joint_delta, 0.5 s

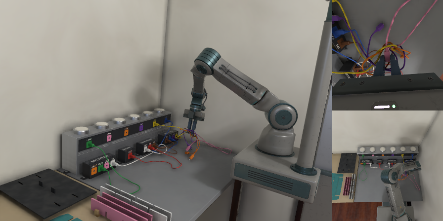R joints -24 57 -59 108 67 66 20, 530 -106 126, 1 21 -98, -100 -4 -1, 12. Torso joints 586. Camera -155 1229 573, 53 -82 -22, -83 -55 8

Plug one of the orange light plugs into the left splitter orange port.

R520443508503383536288495 T499
